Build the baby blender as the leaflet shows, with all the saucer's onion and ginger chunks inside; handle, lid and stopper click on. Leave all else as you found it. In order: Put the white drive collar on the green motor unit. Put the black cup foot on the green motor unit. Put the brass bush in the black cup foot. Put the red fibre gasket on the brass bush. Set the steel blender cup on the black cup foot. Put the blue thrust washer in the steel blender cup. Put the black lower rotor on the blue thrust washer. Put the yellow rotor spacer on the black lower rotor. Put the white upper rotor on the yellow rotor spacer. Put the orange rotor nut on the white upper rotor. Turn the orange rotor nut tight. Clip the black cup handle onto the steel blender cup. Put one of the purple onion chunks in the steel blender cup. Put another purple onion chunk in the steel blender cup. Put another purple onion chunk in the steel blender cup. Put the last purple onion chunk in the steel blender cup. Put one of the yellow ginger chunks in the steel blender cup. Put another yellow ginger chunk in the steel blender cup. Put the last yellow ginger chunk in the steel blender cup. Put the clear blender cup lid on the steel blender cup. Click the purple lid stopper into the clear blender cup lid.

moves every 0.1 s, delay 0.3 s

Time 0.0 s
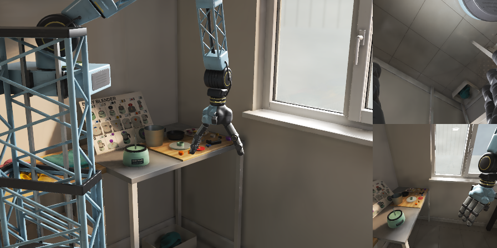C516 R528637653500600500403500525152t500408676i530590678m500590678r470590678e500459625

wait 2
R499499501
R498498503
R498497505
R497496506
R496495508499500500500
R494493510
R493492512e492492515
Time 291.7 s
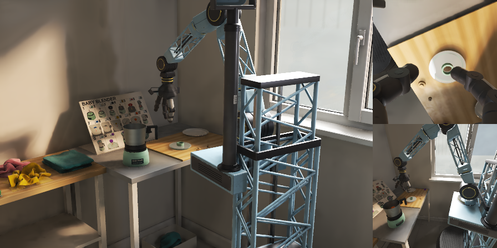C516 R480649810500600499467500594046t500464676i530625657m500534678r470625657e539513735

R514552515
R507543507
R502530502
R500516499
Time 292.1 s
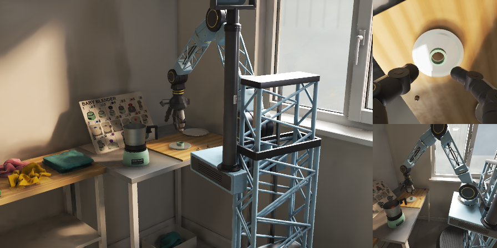C516 R488668820500600499466501594046t500464676i530625657m500534678r470625657e537521750

hold
hold
hold
R499500500
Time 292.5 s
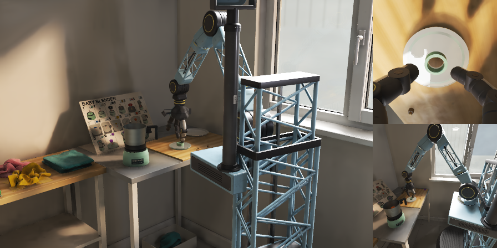C516 R489677820501600500466500594046t500464676i530625657m500534678r470625657e535524754

hold
R499500500
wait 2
R500508502
R500515503
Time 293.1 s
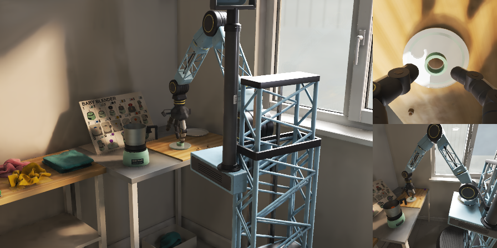C516 R488677820500600500466500594046t500464676i530625657m500534678r470625657e535524754

R500517503
R501513501
R501508499
hold
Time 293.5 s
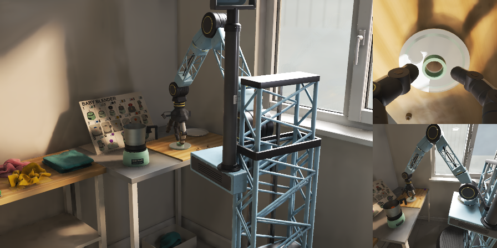C516 R488682821501600500466500594046t500464676i530625657m500534678r470625657e533527757

hold
hold
hold
R501500500t500502500m500498500
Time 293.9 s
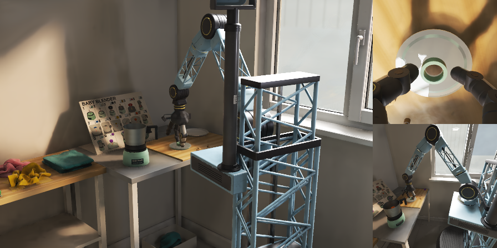C516 R489684821500600500466500594045t500464676i530625657m500533678r470625657e533528758

Rt500505500m500495500
Rt500509500m500491500
Rt500504500m500497500
Rt500504499i500498502m500495499r500498502
Rt500505498i500493506m500491497r500493506
Rt500507498m500488496
Ri500492506r500492506
